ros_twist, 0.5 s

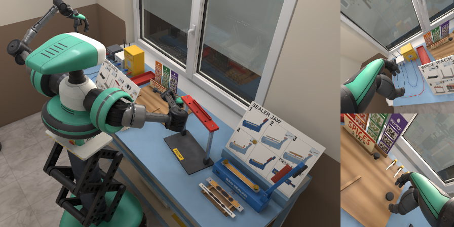R 583 -159 71, 1 0 -100, 100 0 1, 58, tips 15 10 125, 24 83 125, 6 83 125, -10 41 67, -21 40 59. L 439 449 463, -1 1 -100, -100 0 1, 44, tips 15 -17 125, 24 -76 125, 6 -76 125, -10 -40 66, -21 -39 59. Base. Camera -627 -939 1317, 62 42 -66, 59 -81 4

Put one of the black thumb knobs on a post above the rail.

right_twist: {linear: {x: 0.000, y: 0.002, z: -0.003}, angular: {x: 0.00, y: 0.01, z: 0.00}}
right_gripper: {position: 0.058}
right_thumb: {thumb_x: 0.000, thumb_y: 0.000, thumb_z: 0.000}
right_index: {index_x: 0.000, index_y: 0.000, index_z: 0.000}
right_middle: {middle_x: 0.000, middle_y: 0.000, middle_z: 0.000}
right_ring: {ring_x: 0.000, ring_y: 0.000, ring_z: 0.000}
right_little: {little_x: 0.000, little_y: 0.000, little_z: 0.000}
left_twist: {linear: {x: 0.000, y: 0.000, z: 0.000}, angular: {x: 0.00, y: 0.00, z: 0.00}}
left_gripper: {position: 0.044}
left_thumb: {thumb_x: 0.000, thumb_y: 0.000, thumb_z: 0.000}
left_index: {index_x: 0.000, index_y: 0.000, index_z: 0.000}
left_middle: {middle_x: 0.000, middle_y: 0.000, middle_z: 0.000}
left_ring: {ring_x: 0.000, ring_y: 0.000, ring_z: 0.000}
left_little: {little_x: 0.000, little_y: 0.000, little_z: 0.000}
cmd_vel: {linear: {x: 0.000, y: 0.000}, angular: {z: 0.000}}
